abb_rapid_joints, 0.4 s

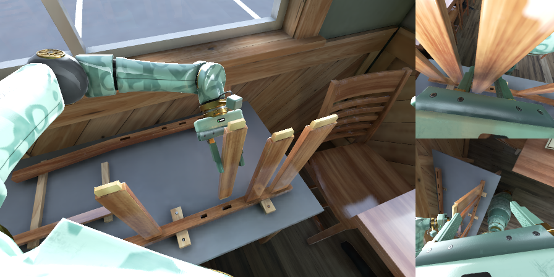R joints 119 66 -98 109 -101 104 -148, 433 -288 1176, 7 27 -96, -35 -90 -28, 110. L joints 81 28 -96 86 -75 92 56, 367 40 989, -63 -48 -61, -60 80 0, 43. Torso joints 381. Base. Head 17 53. Camera 122 22 1409, 57 18 -80, 29 -96 0
T_ROB_R: MoveAbsJ [119.2,66.2,-98.4,108.8,-100.6,104.2,-148.1], vmax, fine, tool0;
T_ROB_R: g_MoveTo 110.0;
T_ROB_L: MoveAbsJ [80.9,28.4,-95.8,85.7,-75.2,91.8,55.7], vmax, fine, tool0;
T_ROB_L: g_MoveTo 42.7;
Set_torso [380.9];
Set_base [0.0,0.0,0.0];
Set_head [17.1,53.1];

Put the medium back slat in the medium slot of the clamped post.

T_ROB_L: MoveAbsJ [80.0,28.4,-95.5,88.7,-75.4,89.1,59.1], vmax, fine, tool0;
T_ROB_L: g_MoveTo 32.6;
